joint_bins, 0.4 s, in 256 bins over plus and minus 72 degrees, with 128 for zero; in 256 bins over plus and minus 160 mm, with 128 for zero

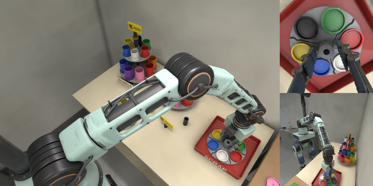R joints 5 71 -14 69 20 43 -16, 620 -142 45, 0 0 -100, -15 -99 1, 48. Torso joints 446. Base. Camera 114 -249 905, 33 53 -78, 81 -58 -6

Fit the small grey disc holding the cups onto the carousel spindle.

128 125 128 130 128 129 128 89 128 128 128 128
